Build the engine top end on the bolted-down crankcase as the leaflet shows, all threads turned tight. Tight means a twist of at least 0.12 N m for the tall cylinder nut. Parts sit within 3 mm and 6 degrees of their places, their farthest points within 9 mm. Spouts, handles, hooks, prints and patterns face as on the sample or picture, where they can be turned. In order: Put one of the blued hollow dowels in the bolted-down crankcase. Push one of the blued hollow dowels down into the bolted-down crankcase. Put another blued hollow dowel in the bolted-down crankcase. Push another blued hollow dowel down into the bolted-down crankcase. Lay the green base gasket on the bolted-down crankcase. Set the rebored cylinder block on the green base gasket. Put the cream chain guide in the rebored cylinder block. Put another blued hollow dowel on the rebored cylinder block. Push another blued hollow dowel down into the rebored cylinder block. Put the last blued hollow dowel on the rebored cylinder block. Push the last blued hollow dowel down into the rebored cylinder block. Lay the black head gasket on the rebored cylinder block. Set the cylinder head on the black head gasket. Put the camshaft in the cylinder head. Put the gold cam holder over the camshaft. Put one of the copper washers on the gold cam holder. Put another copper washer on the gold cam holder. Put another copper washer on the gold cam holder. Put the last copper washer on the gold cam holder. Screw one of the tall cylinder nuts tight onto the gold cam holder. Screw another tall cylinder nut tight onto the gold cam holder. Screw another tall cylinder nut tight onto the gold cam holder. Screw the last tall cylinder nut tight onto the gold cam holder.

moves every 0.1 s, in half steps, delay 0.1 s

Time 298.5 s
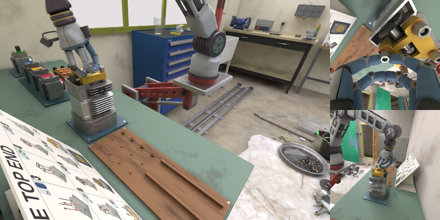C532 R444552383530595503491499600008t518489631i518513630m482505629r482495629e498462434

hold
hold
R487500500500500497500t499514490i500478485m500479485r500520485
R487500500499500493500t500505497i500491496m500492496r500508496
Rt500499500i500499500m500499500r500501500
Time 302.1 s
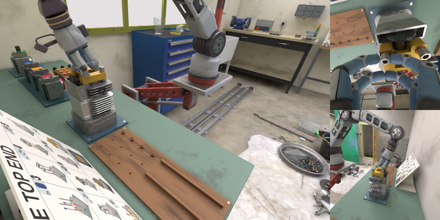C532 R442552386526594522436500577015t519484631i518515631m482506631r482491630e496466429

R505500493500550500500t500508496i500490495m500490493r500509494
R503500495500546500500t500516491i500479487m500480484r500519485
R503500495500532500500t500520487i500473480m500473476r500525478
R500500497500516500500m500474478
R502500499t499519487i500472480
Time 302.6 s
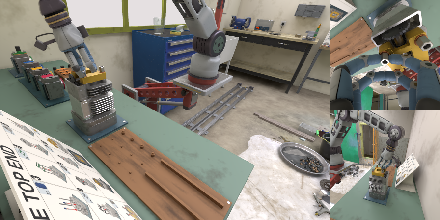C532 R443552384532594513465500594011t519487630i518514630m482504629r482494629e495466431

hold
hold
R501500502501500494500t501510493i500484491m500485490r500514491
R500498500501500492500t502500500i500499500m500499500r500501500
R500498500502500493500t502499500i500500501m500500501r500500501
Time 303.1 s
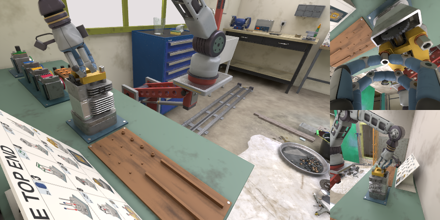C532 R443552384534593513465500594011t518487631i518514630m482504630r482494629e495466431

Ri500501500m500501500r500499500
Rt500499499
Rt500499499i500501499m500501499r500500499
Rt500495500i500505499m500504499r500496499
Rt500492501i500508500m500510500r500490500
Rt500495500m500512500
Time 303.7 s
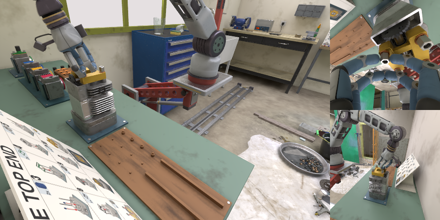C532 R443552384536592513465500594017t519484630i518517630m482507630r482491630e494468430

Rt500499500i500502501
R500494500t500502500r500496501
R500480500i500497500
R495460504498492501500i500497500
R486444514495476504500t499501500
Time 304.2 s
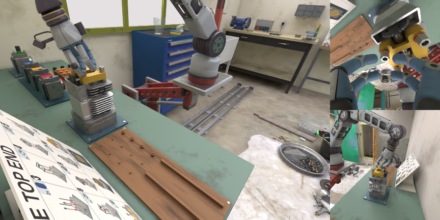C532 R443549384536593513465500594025t519480631i518521631m482519630r482481631e494468430

R470446527492452506500i500499500
R454460542492428509500i500499500r500501500
R447490548493414508500t500501500
R443516551497412505500
R455538539500426503500
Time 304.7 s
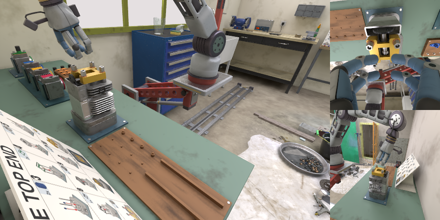C532 R433541393521595522423502563022t518481631i518519631m482519630r482482631e496464433

R472548525500450503500
R488548510501474502500
R495542504
R500528500
hold
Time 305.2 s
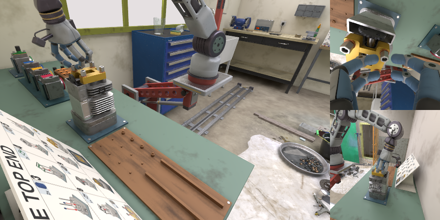C532 R427552398512595528407501536021t518482631i518519631m482519630r482482631e494466433

hold
R502500499
hold
Rt500501499i500498500m500499500r500502500
R500498500504498499500t500505499i500495500m500495500r500505500
R499498498509498498500t500505500
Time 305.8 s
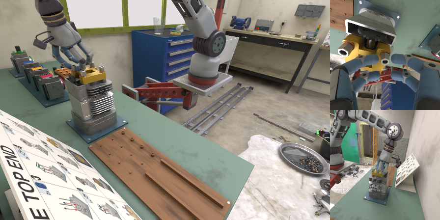C532 R427553398512595528407501537021t518482631i518519631m482519630r482482631e494466433

R499498498i500495500m500495500r500505500
Rt500503500i500495500m500495500r500505500
Rt500498500i500500499m500495500r500505500
Ri500500499m500495500r500505500
Rm500495500r500505500
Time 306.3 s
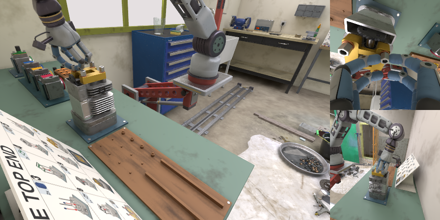C532 R427552398512594532407500536012t518486631i518514631m482512630r482489631e493467431

R500500500500502500500m500495500r500505500
R502500499500512500500m500495500
R503500497500526500500t500508496i500489494m500491494r500509493
R506502498500548500500t500515491i500479487m500482486r500519485
R507502497500564500500t500519487i500473479m500476478r500525477
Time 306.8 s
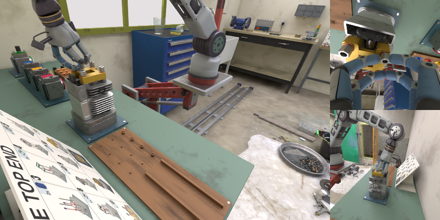C532 R428552398514594531409500541015t518484631i518515631m482507631r482494631e493468431

R506500495500558500500t500517488i500473480
R505500496500542500500t501519488i500472480m500476481r500525480
R503500497500522500500t501519487
R503500500
hold
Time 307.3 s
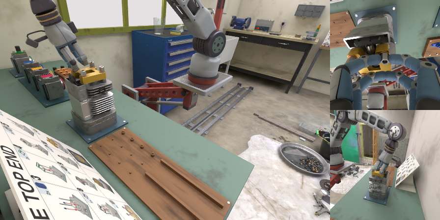C532 R429552396525594523433500574011t518487630i518514630m482505629r482495629e490470433

hold
R501500502503500495500t500510494i500484491m500486491r500514491
R501500502507500492500t500499500i500499500m500499500r500501500
Ri500500501m500500501r500500501
Rt500499500i500501500m500501500r500499500
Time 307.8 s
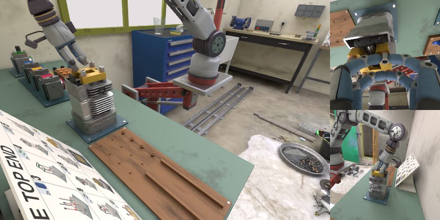C532 R429552396528593525434500575012t519486631i518514631m482506630r482495630e489472432

Rt500499500i500501500
Ri500501500m500500499r500500499
Rt500495499i500505499m500504499r500496499
Rt500492500i500508500m500510500r500489500
Rt500494500m500510501r500488501
Rt500499500i500503500m500508501r500491501
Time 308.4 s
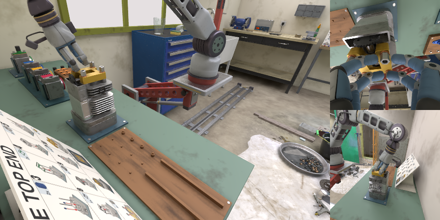C532 R429552396529593525434500575026t519479631i518521630m482513630r482488630e488472432

Rt500503500i500499500
Ri500497500
Ri500496500
hold
hold
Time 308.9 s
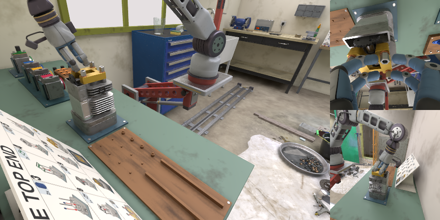C532 R429552396529593525434500575024t519481631i518521631m482519630r482481631e488472432

R500484500
R503466500499496498500
R515448503496478501500
R531444503490454503500r500501500
R552454507488428504500r500500499
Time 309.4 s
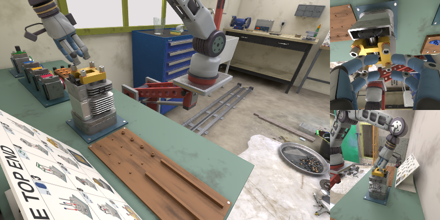C532 R431545397526593526428501569022t519481631i518519630m482519630r482481631e490469433

R566476511489412506500r500500499
R571504512494406505500r500499500
R566524511497408503500
R548542508500430503500
R529548505501454502500
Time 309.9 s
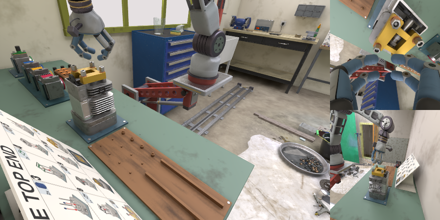C532 R446544399502596530400501501021t519481631i518519630m482519630r482481630e510451438

R511546501500478500500
R504538499
R498520501500500500500
R500508500
R500500500
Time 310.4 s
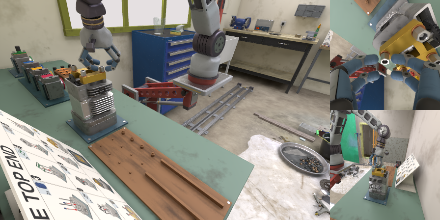C532 R448552400497595530401501487021t519481631i518519630m482519630r482481631e513450438

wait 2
R499498498504496502500t500503500i500497500m500497500r500503500
R499498498508492501500t500505500i500495500m500495500r500505500
R499498498
R498500501503498500500t500504500i500495500m500495500r500505500
Rt500498500i500495500m500495500r500505500
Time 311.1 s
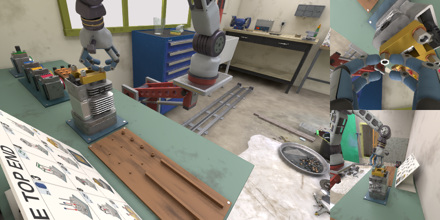C532 R448552400496594533401501484014t519485631i518515631m482515630r482485631e513450436

R500500500i500499500m500495500r500505500
Rm500495500r500505500
Ri500501499m500495500r500505500
R503500500500512500500m500495500r500505500
R506500501500526500500t500504498i500494497m500496497r500504497
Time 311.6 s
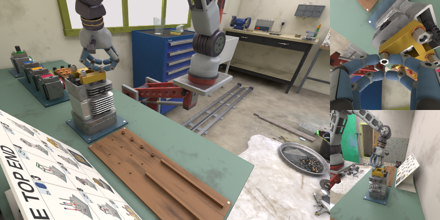C532 R448552400495594533401501484014t519483631i518514631m482509631r482491631e513450436

R507500499500548500500t500512494i500483491m500487490r500514490
R508500501500562500500t500518489i500474482m500478481r500522481
R508500501502558499500t500517488i500472479m500476480r500524480
R506500501502542499500t500519488i500471479m500476481r500524481
R504500499500522500500
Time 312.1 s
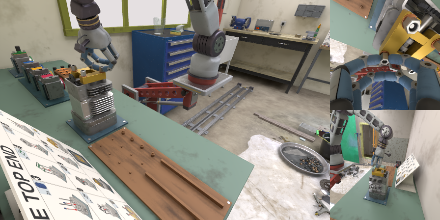C532 R450552400508594533402500522011t519486630i518514630m482505628r482495628e509453435

Rt500519487
R501502502500502500500
hold
hold
R501500502504500499500t499510494i500483491m500487492r500514492
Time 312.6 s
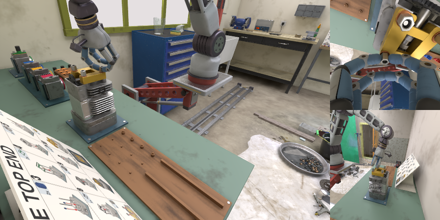C532 R450552399511594532405500531011t519487630i518514631m482505628r482495629e509453435

R501500502507500497500t499500500i500499500m500499500r500501500
Rt500499500i500500501m500500501r500499500
R501502502503500497500i500501500m500501500
Rt500499500i500501500r500500499
Rt500499500i500501500m500501499r500500499
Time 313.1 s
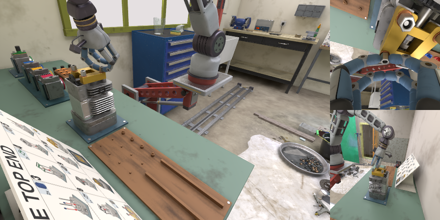C532 R450552399512593535405501531013t519485631i518515631m482506630r482493630e508455434

R501500502500500500500t500495500i500505500m500504500r500496500
Rt500492500i500508499m500511500r500489500
Rt500495500i500508499m500511501r500490501
Rt499499500i500503500r500492501
Rt499503500i500499500
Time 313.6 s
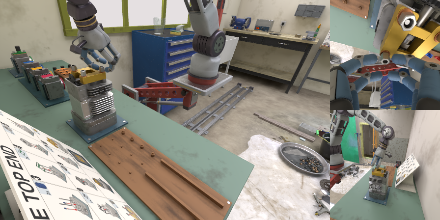C532 R451552400513593536405501532025t519479631i518520631m482513629r482487629e508455434

R500486500i500496501
R498468501i500497500
R488450510498504501500
R474444521494508502500i500499500
R455464539493512503500i500499500
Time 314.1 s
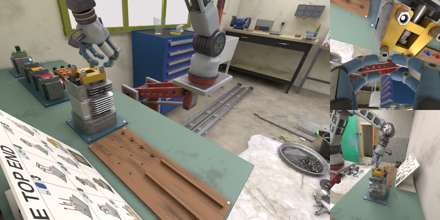C532 R450548400512593536405501531022t518481631i518520631m482518630r482482630e509453435

R442494552490516503500
R450530546493514503500
R468546531494510502500
R489550512
R494542505
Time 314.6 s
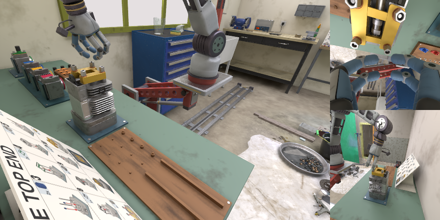C532 R439547409513595528409501542021t518481631i518519631m482518630r482482630e504453442

R499526498
hold
hold
hold
R500498500504500499500t500503500i500497500m500498500r500502500
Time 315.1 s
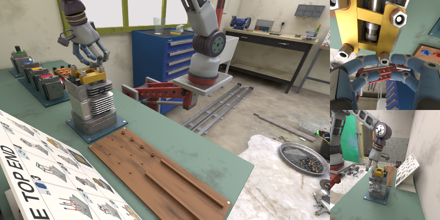C532 R438553410514595527410501543021t518481631i518519631m482518630r482482630e502455441

R500498500507498497500t500505500i500495500m500496500r500505500
Ri500495500m500496500
Rt500504500i500495500m500496500r500505500
Rt500498500i500495500m500496500r500505500
Ri500500499m500496501
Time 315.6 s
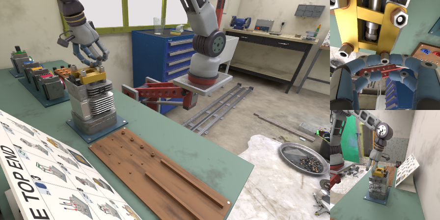C532 R438552410515594530409501542012t518486631i518514631m482514630r482487630e501456440

Rm500496500r500505500
R502500499500502500500i500501499m500495500r500505500
R502500499500512500500m500495500r500505500
R503500497500526500500m500495500r500505500
R506500498500548500500t500502500m500499500r500501500
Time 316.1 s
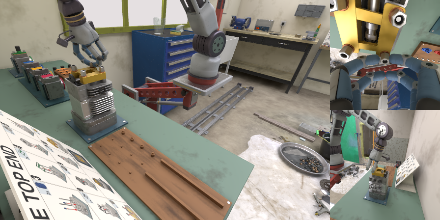C532 R439552410516594530410501544016t518483631i518515631m482509631r482493631e501456440

R509500495502564499500t500510496i500488494m500490493r500510493
R506500495502558499500t500516490i500478486m500480484r500520484
R503500495500542500500t500519487i500472480m500474478r500525478
R503500497500522500500i500473480m500475479
Rt501519487i500472480m500475480r500525480
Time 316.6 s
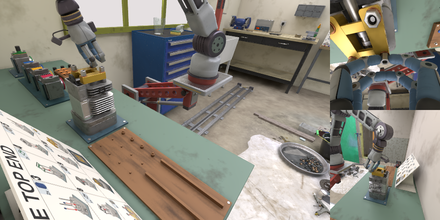C532 R440552409527594521438500579011t517487630i518514630m482506629r482496629e498458441

hold
hold
hold
R501500502502500496500t500510494i500484491m500486491r500514491
R501498502505500493500t499500500i500499500m500499500r500501500
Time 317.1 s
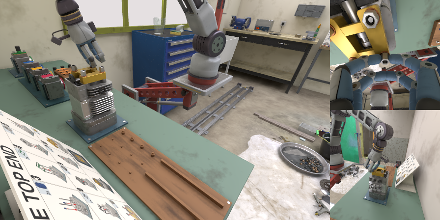C532 R440552408528594521440500580011t518487631i518514630m482506629r482496629e498458441

Rt500499500i500500501m500499500r500499500
Ri500501500m500500499
Rt500499499m500500499r500500499
R500502500t500499499i500501499m500501499r500500499
Rt500495499i500505499m500504499r500496499
Rt500492500i500508499m500510500r500489500
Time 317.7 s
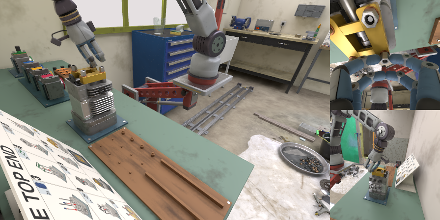C532 R440552409530593523440500580016t518484631i518516631m482508630r482494630e497459440

Rt500495500i500507500m500510501r500488501
Rt500499500i500503500
R500496500t500503500i500499501m500504501
R500486500i500497500
R501470502i500496500
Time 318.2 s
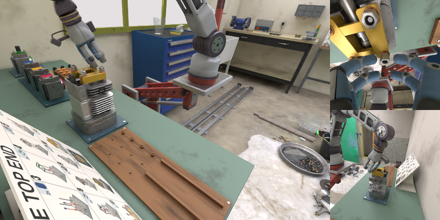C532 R440552409530592523440500580027t518479630i518523630m482518630r482482630e497459440

R509450511
R518432522t500498500i500501500m500502500r500498500
R528420534t500494500i500505500m500506500r500494500
R533420538t500491500i500509500m500509500r500491500
R528436531t500490501i500510500m500510500r500490500
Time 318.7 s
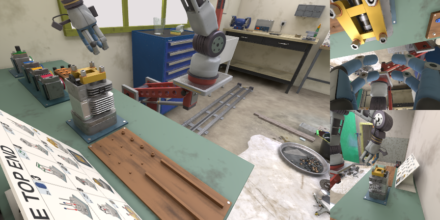C532 R443539412530593523440500580026t518479631i518521630m482520631r482480630e502453445

R518458519
R508480509
Rt500499499
hold
hold
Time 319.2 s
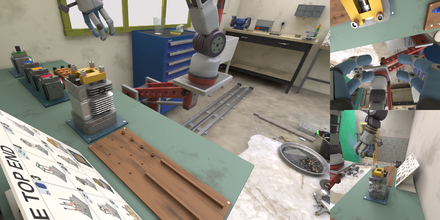C532 R448529417530593523440500580045t518469632i518530630m482530631r482470630e508448449

R500500500
hold
hold
hold
hold
